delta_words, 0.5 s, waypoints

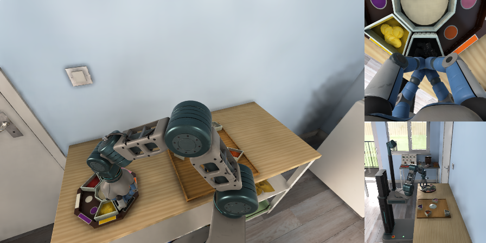R -229 655 303, 0 100 0, 95 -1 32, 2, tips 0 -10 156, 10 0 157, 0 11 156, -11 0 156. Base. Camera 723, 0 65 76, 100 0 0

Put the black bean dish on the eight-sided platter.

R left 1 down 21 tipaway 0 close 1t500498500i502500500m500502500r498500500 B500500500
